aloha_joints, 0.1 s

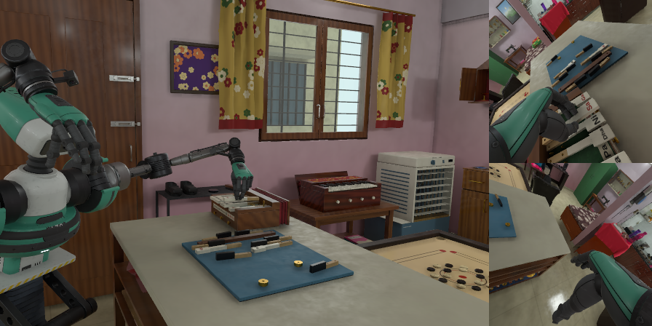R joints 142 56 -75 98 -88 105 -138, 482 -241 358, 0 0 -100, 100 0 0, 96, tips 15 -12 123, 21 106 124, 4 106 125, -13 107 122, -28 104 102. L joints 131 82 -99 46 119 -98 -72, 439 633 120, -4 -5 -100, -73 68 0, 10, tips 15 -34 124, 24 -60 125, 7 -59 126, -10 -42 59, -22 -40 54. Torso joints 147. Base. Camera 1065 -789 466, -38 91 -13, 92 39 2
[2.283, 1.438, -1.734, 0.810, 2.068, -1.718, -1.253, 0.10, 0.015, -0.034, 0.124, 0.024, -0.060, 0.125, 0.007, -0.059, 0.126, -0.010, -0.042, 0.059, -0.022, -0.040, 0.054, 2.477, 0.977, -1.307, 1.712, -1.530, 1.835, -2.401, 1.00, 0.015, -0.012, 0.123, 0.021, 0.106, 0.124, 0.004, 0.106, 0.125, -0.013, 0.107, 0.122, -0.028, 0.104, 0.102, 0.147, 0.000, 0.000, 0.000]

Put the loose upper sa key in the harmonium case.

[2.267, 1.423, -1.737, 0.775, 2.091, -1.719, -1.281, 0.00, 0.015, -0.041, 0.122, 0.024, -0.057, 0.125, 0.006, -0.055, 0.124, -0.010, -0.042, 0.059, -0.021, -0.040, 0.054, 2.477, 0.977, -1.308, 1.711, -1.530, 1.834, -2.401, 1.00, 0.015, -0.012, 0.123, 0.021, 0.106, 0.124, 0.004, 0.106, 0.125, -0.013, 0.107, 0.122, -0.028, 0.104, 0.102, 0.147, 0.000, 0.000, 0.000]
